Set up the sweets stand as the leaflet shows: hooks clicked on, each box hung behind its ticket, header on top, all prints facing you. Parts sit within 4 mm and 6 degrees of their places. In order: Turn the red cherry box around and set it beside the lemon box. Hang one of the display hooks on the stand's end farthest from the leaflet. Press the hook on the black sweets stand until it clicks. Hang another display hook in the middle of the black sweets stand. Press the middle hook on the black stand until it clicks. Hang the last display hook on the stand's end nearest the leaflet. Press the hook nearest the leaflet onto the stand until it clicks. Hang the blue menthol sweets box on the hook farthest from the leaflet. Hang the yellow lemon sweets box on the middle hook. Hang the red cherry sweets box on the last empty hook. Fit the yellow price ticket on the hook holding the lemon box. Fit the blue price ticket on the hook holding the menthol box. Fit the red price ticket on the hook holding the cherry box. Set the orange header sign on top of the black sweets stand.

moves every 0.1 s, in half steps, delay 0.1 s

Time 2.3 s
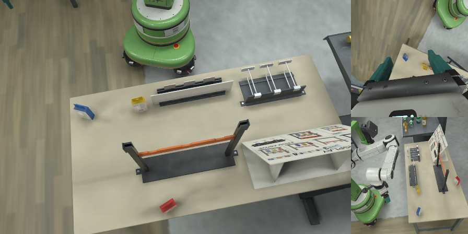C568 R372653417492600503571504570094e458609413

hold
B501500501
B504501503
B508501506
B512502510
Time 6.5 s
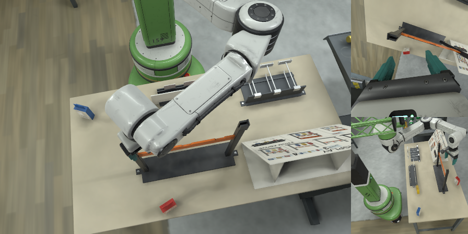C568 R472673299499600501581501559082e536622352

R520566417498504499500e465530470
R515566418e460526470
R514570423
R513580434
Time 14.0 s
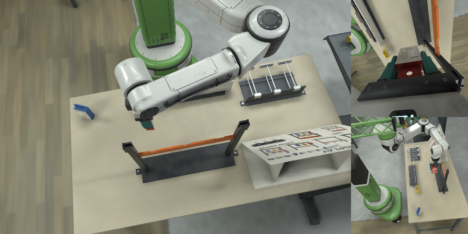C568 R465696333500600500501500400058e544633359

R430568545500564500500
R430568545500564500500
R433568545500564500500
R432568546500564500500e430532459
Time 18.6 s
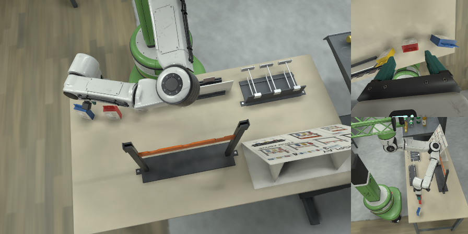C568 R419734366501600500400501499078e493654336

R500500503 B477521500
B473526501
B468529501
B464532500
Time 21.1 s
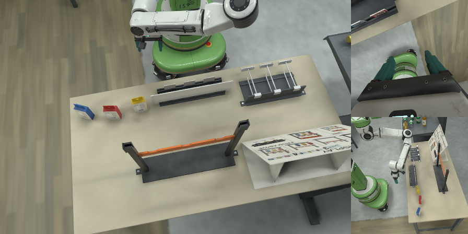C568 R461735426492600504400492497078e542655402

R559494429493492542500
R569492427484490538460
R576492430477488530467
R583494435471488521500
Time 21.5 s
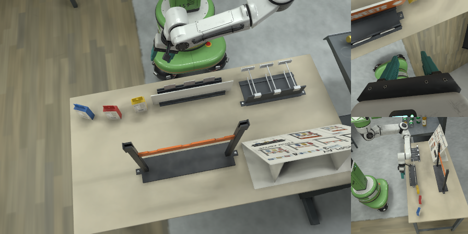C568 R473734411463593499407463493054e573655419

R588496441470488512500
R595498449468486506500
R600498455466486502500
R602500465467486497500
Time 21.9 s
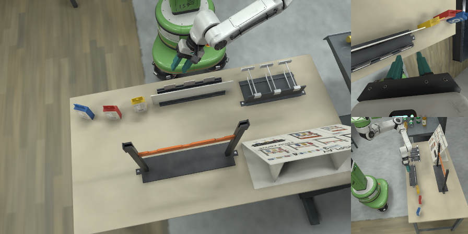C568 R492733398454585475413451495038e591653439

R605500475469486491500
R607500481471486488500
R610502491472486484500e529512607
R611502497473484479500e520520611
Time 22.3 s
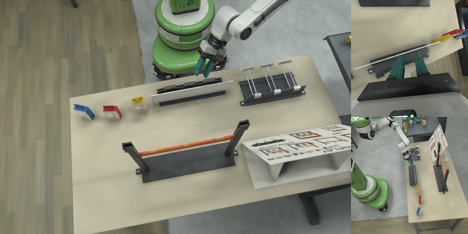C568 R515733391461578451411454497030e602652459

R609500506475484476500e512520610
R611500512478484473500e506516610
R610500521479484471500e497516606
R607504524482484468494e491520601
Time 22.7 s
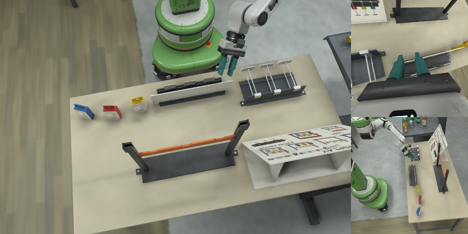C568 R539733392481572434405470494030e605655483

R603522521484484468500e482532587
R598540510489486469500e475544566
R579556492492488474500e473556532
R556566480495490481500e474558501
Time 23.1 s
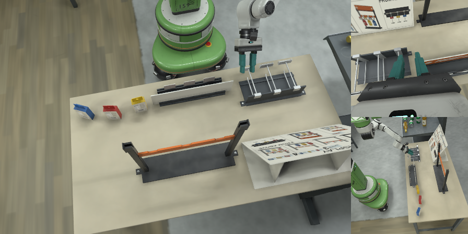C568 R562738396505565424401491486029e602661502

R531556476e481546485
R514540478499498494500
R505524486
R502512491500500500500
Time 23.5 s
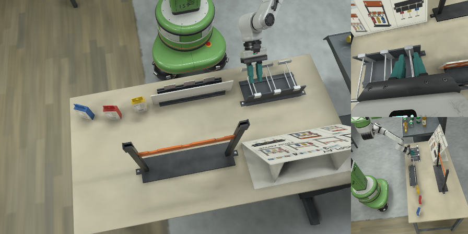C568 R570750391514562423402500482024e597671500

hold
R498502499
hold
hold
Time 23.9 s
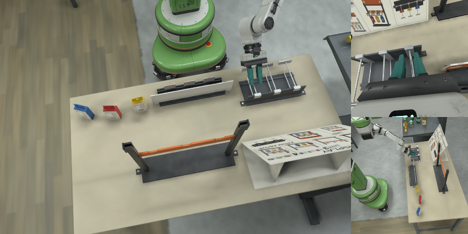C568 R570751390514562423402500482024e597672499

hold
hold
R499498502
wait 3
R501516488500500500494
R505532476
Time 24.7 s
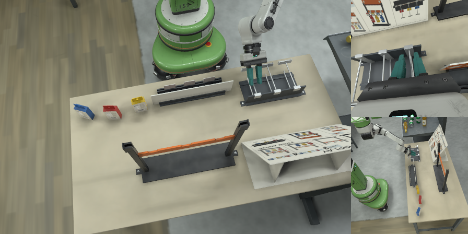C568 R570752390514562423402500482024e597672499

R505536474
R504530478
R501518486
R502506497
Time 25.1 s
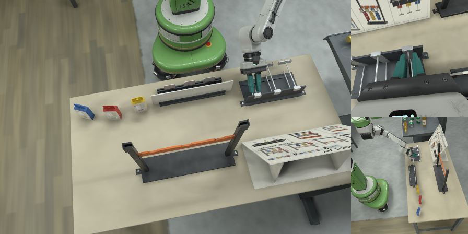C568 R571759385514562423402500482018e595676494

hold
R500500500500500500482
hold
hold
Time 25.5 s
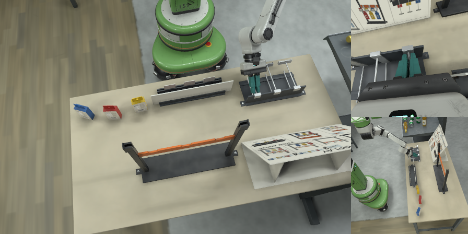C568 R571759385514562423402500482009e595677493

hold
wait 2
R499478502
R499454502
R499434502e521460506
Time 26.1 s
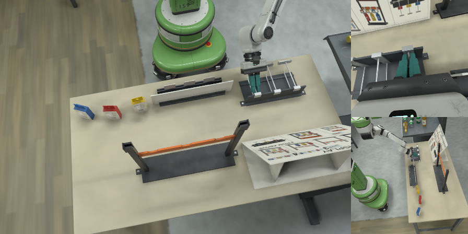C568 R571756385514562423402500482008e595676493

R493424502e522456507
R480414497e521458499
R463412486e517466481
R440426469e507490458
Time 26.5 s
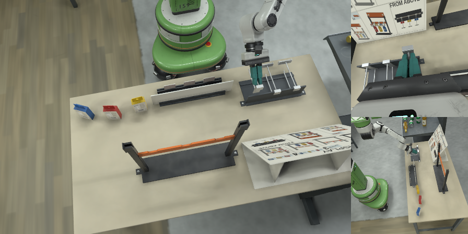C568 R568739384514562423402500482008e600667494

R426446456e495516438
R416462448e483532424
R413468446e475538418
R410470446e468540413
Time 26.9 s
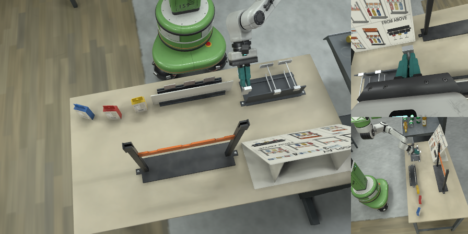C568 R552728375514563423402500482008e600668481

R412472447e463536411
R413472446e457532409
R413472446e452526408
R412472447e447522409
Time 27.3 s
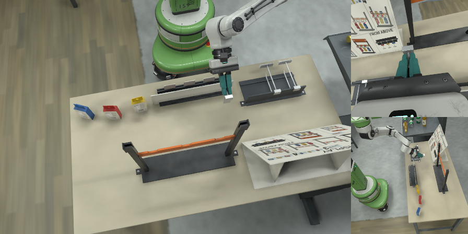C568 R532722363514563423402500482008e591676462

R413470446e443516411
R413470446e437510411
R412470447e434504415
R412470447e430498416
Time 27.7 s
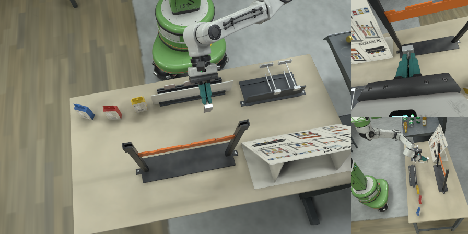C568 R513716351514563423402500482008e579680442

R413472446
R413472446
R412470447
R412470447
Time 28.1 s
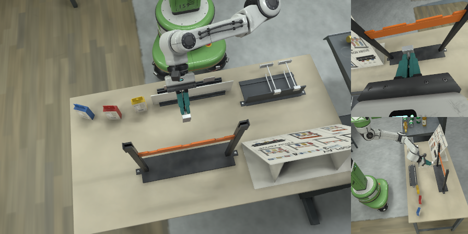C568 R494710340514563423402500481008e563678424

R413470446
R413470446
R418472442
R441486432
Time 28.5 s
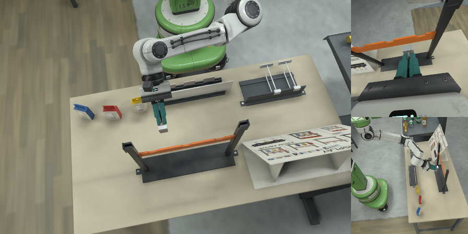C568 R475704328515563424402500481008e544672410

R467498422
R490508437
R501514463
R505514484
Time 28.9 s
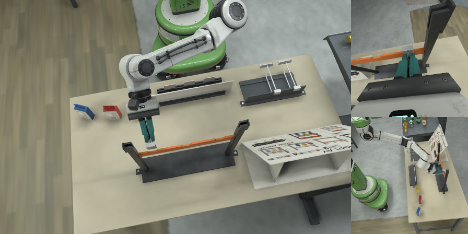C568 R468704314515563424402500481008e531667404

R505510494
R503506500
hold
hold
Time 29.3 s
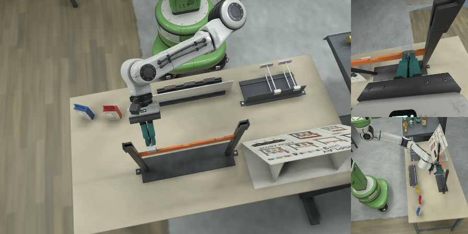C568 R469707313514562423402500482008e530667404

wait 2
R501502498
R502508497
R501514498
R502518501
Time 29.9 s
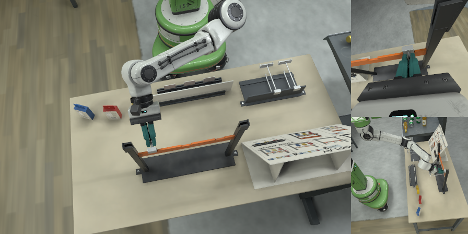C568 R469708312514562423402500482008e530668404

R500520500
R500520500
R499516502
R500510500500500500511
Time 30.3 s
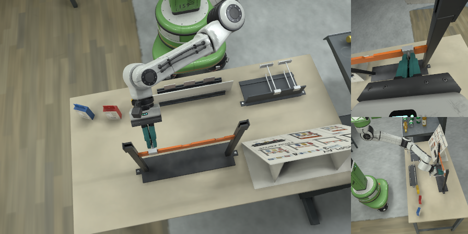C568 R469712312514562423402500482008e530670405

R500504500
hold
hold
hold
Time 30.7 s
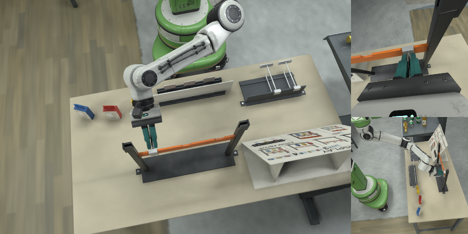C568 R469713312514562423402500482015e529670405

hold
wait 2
R501476498500500500481
R500454493
R502452484
